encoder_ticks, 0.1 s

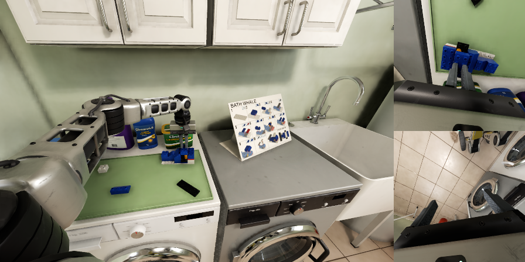R joints -10 107 31 135 -64 92 -129, 276 -294 1087, 0 0 -100, 0 100 0, 110. L joints 92 52 -101 57 96 -82 43, 536 436 949, 1 0 -100, -61 79 0, 10. Torso joints 432. Base. Head 36 29. Camera 110 51 1333, 71 52 -47, 59 -81 0
1932,3261,2397,3580,1315,3095,582,110,3093,2635,900,2698,3142,1111,2532,10,432,0,0,2048,2458,2373

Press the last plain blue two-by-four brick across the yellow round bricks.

1930,3268,2400,3576,1320,3093,581,110,3088,2635,901,2700,3142,1112,2532,10,431,0,0,2048,2457,2373
